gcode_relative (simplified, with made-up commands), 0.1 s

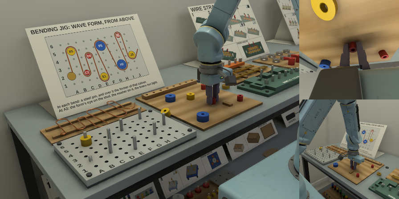R 437 -31 24, -1 0 -100, 3 -100 0, 17. Camera -156 589 368, 78 -51 -37, -57 -82 -6

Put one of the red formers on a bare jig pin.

G91 G1 X0.1 Y0.5 Z6.5 A0.0 B0.0 C0.0 S0.0
